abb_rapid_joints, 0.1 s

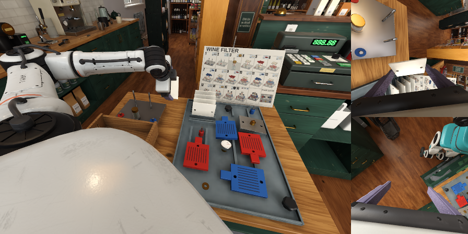R joints 169 54 -140 83 126 -115 18, 359 -421 419, 0 0 -100, 0 100 0, 128. L joints 81 96 -82 121 47 -73 -10, 454 565 170, 53 47 -70, 45 55 70, 109. Torso joints 389. Base. Head 54 41. Camera 119 68 506, 44 61 -66, 81 -59 0
T_ROB_R: MoveAbsJ [169.2,54.3,-140.4,83.0,125.6,-115.5,17.6], vmax, fine, tool0;
T_ROB_R: g_MoveTo 128.0;
T_ROB_L: MoveAbsJ [81.4,96.0,-82.2,121.0,47.3,-73.1,-9.5], vmax, fine, tool0;
T_ROB_L: g_MoveTo 108.9;
Set_torso [389.1];
Set_base [0.0,0.0,0.0];
Set_head [54.0,41.3];

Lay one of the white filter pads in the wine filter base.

T_ROB_R: MoveAbsJ [169.2,54.2,-140.3,83.0,125.6,-115.6,17.6], vmax, fine, tool0;
T_ROB_L: MoveAbsJ [85.7,102.2,-85.9,120.7,50.5,-69.4,5.1], vmax, fine, tool0;
T_ROB_L: g_MoveTo 99.0;
